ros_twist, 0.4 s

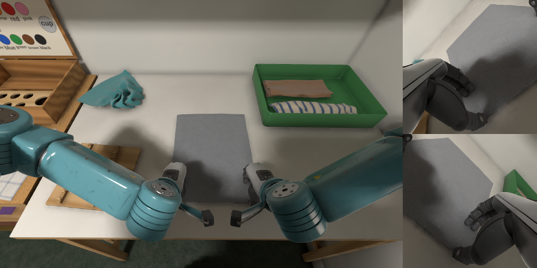R 369 -129 21, 2 0 -100, 100 0 2, 43, tips 15 18 124, 21 76 126, 4 76 125. L 371 58 21, 3 0 -100, -100 0 -3, 43, tips 15 -18 124, 21 -76 125, 4 -76 125. Base. Head 0 52. Camera 166 0 520, 62 0 -78, 0 -100 0

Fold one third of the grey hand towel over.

right_twist: {linear: {x: 0.000, y: 0.001, z: -0.016}, angular: {x: 0.00, y: 0.00, z: 0.00}}
right_gripper: {position: 0.042}
right_thumb: {thumb_x: 0.002, thumb_y: 0.003, thumb_z: 0.000}
right_index: {index_x: 0.000, index_y: -0.004, index_z: 0.000}
right_middle: {middle_x: 0.000, middle_y: 0.000, middle_z: 0.000}
left_twist: {linear: {x: 0.000, y: 0.000, z: -0.014}, angular: {x: 0.00, y: 0.00, z: 0.00}}
left_gripper: {position: 0.043}
left_thumb: {thumb_x: 0.000, thumb_y: 0.000, thumb_z: 0.000}
left_index: {index_x: 0.000, index_y: 0.000, index_z: 0.000}
left_middle: {middle_x: 0.000, middle_y: 0.000, middle_z: 0.000}
cmd_vel: {linear: {x: 0.000, y: 0.000}, angular: {z: 0.000}}
head: {pan: 0.00, tilt: 0.00}
